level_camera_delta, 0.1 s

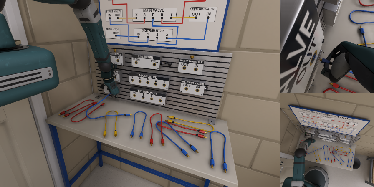R -186 400 921, -39 66 64, 61 71 -36, 1, tips 17 36 105, 18 57 107, 7 45 63. Camera 466, 1 39 92, 100 -2 0

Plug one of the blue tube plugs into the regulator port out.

R505496510501500500499t503517489i504483490m500500500
